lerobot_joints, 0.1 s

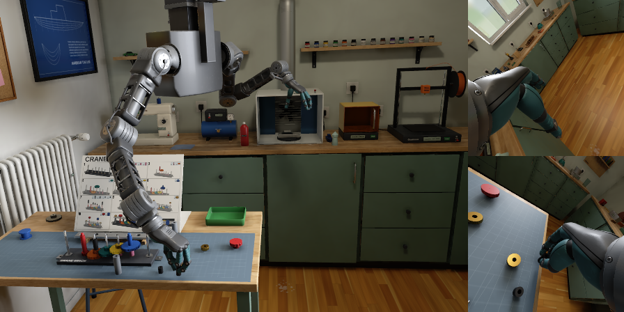R joints -2 42 7 57 81 -47 -65, 430 -599 41, -1 -1 -100, 96 29 -1, 5, tips 16 38 123, 24 58 125, 6 57 124, -10 41 60. L joints -39 28 50 144 56 -82 -1, 303 439 354, 0 0 -100, -100 0 0, 96, tips 15 12 123, 21 -106 124, 4 -106 125, -13 -107 122. Torso joints 568. Base. Camera 1159 -1285 660, -57 77 -28, 81 58 -5
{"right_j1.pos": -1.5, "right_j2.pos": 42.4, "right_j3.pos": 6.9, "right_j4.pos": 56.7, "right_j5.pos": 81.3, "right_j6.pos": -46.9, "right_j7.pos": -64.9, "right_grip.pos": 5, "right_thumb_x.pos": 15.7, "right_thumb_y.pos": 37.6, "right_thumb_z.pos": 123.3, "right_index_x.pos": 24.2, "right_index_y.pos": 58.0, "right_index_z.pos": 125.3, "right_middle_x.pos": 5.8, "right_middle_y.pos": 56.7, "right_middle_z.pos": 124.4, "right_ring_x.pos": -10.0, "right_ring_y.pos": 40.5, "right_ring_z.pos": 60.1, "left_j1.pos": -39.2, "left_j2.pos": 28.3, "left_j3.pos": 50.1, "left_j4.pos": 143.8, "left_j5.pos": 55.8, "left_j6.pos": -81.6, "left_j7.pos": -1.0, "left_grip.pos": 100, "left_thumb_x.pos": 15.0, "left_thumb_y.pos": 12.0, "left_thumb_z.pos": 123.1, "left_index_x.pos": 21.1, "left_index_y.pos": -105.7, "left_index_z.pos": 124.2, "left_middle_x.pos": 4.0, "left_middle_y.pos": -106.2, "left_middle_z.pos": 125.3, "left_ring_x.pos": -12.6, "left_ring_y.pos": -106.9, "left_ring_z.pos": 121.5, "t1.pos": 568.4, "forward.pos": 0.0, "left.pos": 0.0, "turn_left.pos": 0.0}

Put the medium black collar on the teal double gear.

{"right_j1.pos": -5.6, "right_j2.pos": 45.6, "right_j3.pos": 8.5, "right_j4.pos": 60.4, "right_j5.pos": 86.2, "right_j6.pos": -51.9, "right_j7.pos": -70.9, "right_grip.pos": 0, "right_thumb_x.pos": 15.9, "right_thumb_y.pos": 50.8, "right_thumb_z.pos": 118.2, "right_index_x.pos": 22.5, "right_index_y.pos": 50.3, "right_index_z.pos": 122.7, "right_middle_x.pos": 5.3, "right_middle_y.pos": 50.3, "right_middle_z.pos": 121.3, "right_ring_x.pos": -10.0, "right_ring_y.pos": 41.5, "right_ring_z.pos": 57.8, "left_j1.pos": -39.2, "left_j2.pos": 28.2, "left_j3.pos": 50.1, "left_j4.pos": 143.9, "left_j5.pos": 55.8, "left_j6.pos": -81.6, "left_j7.pos": -1.0, "left_grip.pos": 100, "left_thumb_x.pos": 15.0, "left_thumb_y.pos": 12.0, "left_thumb_z.pos": 123.1, "left_index_x.pos": 21.1, "left_index_y.pos": -105.7, "left_index_z.pos": 124.2, "left_middle_x.pos": 4.0, "left_middle_y.pos": -106.2, "left_middle_z.pos": 125.3, "left_ring_x.pos": -12.6, "left_ring_y.pos": -106.9, "left_ring_z.pos": 121.5, "t1.pos": 567.9, "forward.pos": 0.0, "left.pos": 0.0, "turn_left.pos": 0.0}
